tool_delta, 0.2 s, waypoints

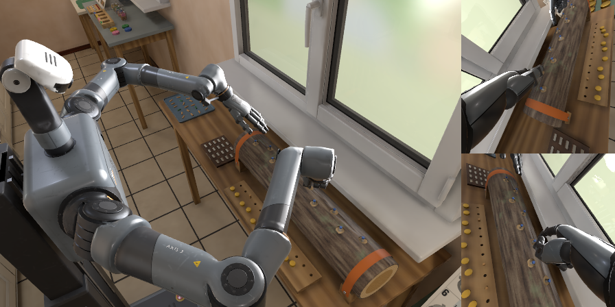R 167 739 622, -3 99 -10, 34 11 93, 0, tips 35 77 95, 30 110 120, 6 40 65, -13 37 59. L -38 739 945, -9 100 2, -97 -10 23, 30, tips 67 -95 79, 33 -140 100, 6 -145 110, -20 -130 109. Base. Camera 1802, -6 67 74, 100 10 0

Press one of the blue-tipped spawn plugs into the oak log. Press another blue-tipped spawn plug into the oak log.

R500500500t501500500i500500500m500500501r500500501 L500500500500500500497t495499501i499502502m500511506r500495496 B500500500
